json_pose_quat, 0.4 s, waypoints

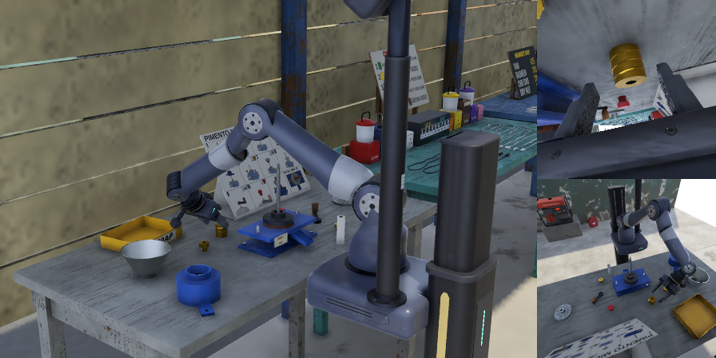R 641 -13 53, 7 -70 -71, 100 9 1, 63. Base. Camera -798 1441 817, 62 -73 -29, -77 -64 -1
{"arm": {"position": [0.641, -0.013, 0.053], "rotation": [0.284, 0.624, 0.682, -0.256], "gripper": 0.063}, "base": [0.000, 0.000, 0.000]}

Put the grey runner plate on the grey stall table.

{"arm": {"position": [0.587, -0.020, 0.108], "rotation": [0.283, 0.624, 0.682, -0.257]}}
